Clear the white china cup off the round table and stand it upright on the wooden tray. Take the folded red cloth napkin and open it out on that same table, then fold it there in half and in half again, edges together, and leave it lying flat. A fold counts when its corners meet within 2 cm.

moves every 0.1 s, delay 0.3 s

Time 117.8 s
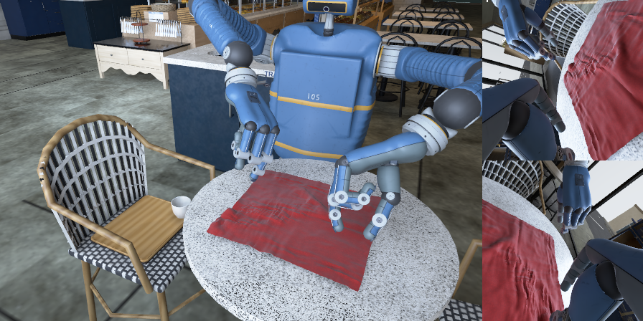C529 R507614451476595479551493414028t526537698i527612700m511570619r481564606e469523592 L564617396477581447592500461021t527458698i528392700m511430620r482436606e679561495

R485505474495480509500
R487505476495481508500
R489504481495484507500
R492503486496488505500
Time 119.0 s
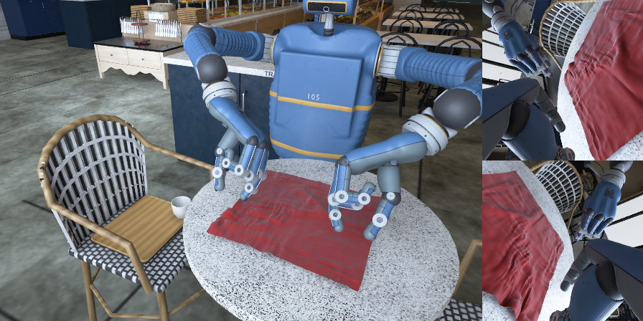C529 R498617433473587458584500446028t526537698i527612700m511570619r481564606e467549581 L564617395477581446592500461021t527458698i528392700m511430620r482436606e680561495

hold
R499497502 L500497502
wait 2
R498503499e508516490 L498502499
R496510494499500501500e511522486 L495509495499499500500
R493522487 L490521489498499500500
R491531481498500502500 L487531484
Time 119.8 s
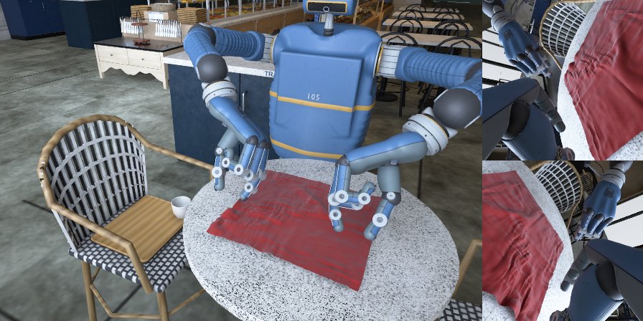C529 R498617433473587458584500446028t526537698i527612700m511570619r481564606e467549581 L564617395477581446592500461021t527458698i528392700m511430620r482436606e680561495

R490538479 L485538483497500500500
R491539481497501502500 L487539484497499501500
R494538487 L490537490e474531496
R497535493 L495534495
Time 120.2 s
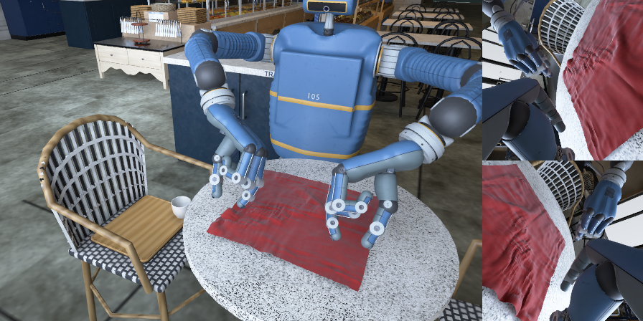C529 R496622429472586458584500446028t526537698i527612700m511570619r481564606e470555578 L562622392477580445592500461021t527458698i528392700m511430620r482436606e676563494

R499528498 L498528499498500500500
R500521501 L499521501
R500514502 L499514502
R500510503 L499509502
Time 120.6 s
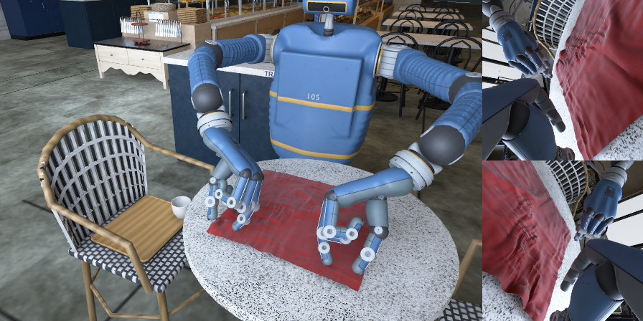C529 R493635423471585457584501445028t526537698i527612700m511570619r481564606e474563574 L558635387477579444592500462021t527458698i528392700m511430620r482436606e669571493

L500506502
R500502503
hold
hold
